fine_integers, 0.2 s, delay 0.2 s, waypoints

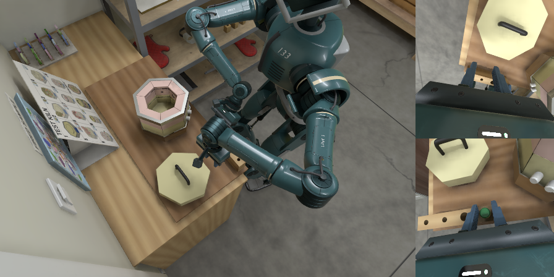R 356 114 889, 57 30 -76, 46 -89 0, 30. L 401 278 991, 0 0 -100, 51 -86 0, 36. Base. Camera 509 635 1872, -11 -44 -89, -98 21 2
35561,11382,88905,-27258,-6576,-10001,2964,40055,27808,99126,-30295,-8238,13,3571,0,0,0

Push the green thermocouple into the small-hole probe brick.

35536,11382,88977,-27347,-6753,-9907,1141,39975,27785,99141,-30295,-8238,14,3571,0,1,-6
